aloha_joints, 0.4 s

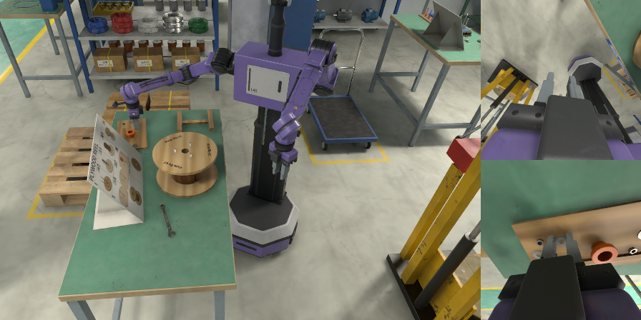R joints 147 129 43 90 -85 -113 -114, 290 -650 882, 0 0 -100, 81 59 0, 23. L joints 144 -2 4 82 19 -72 -2, 572 213 1114, 0 0 -100, -44 -90 0, 28. Torso joints 827. Base. Camera 1500 407 1981, -71 -27 -66, -38 92 3
[2.506, -0.031, 0.064, 1.439, 0.328, -1.254, -0.027, 0.30, 2.563, 2.247, 0.745, 1.571, -1.478, -1.969, -1.998, 0.24, 0.827, 0.000, 0.000, 0.000]

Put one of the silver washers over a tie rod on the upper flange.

[2.504, -0.030, 0.064, 1.437, 0.328, -1.253, -0.028, 0.30, 2.474, 2.156, 0.851, 1.731, -1.267, -2.136, -1.752, 0.20, 0.827, 0.000, 0.000, 0.000]
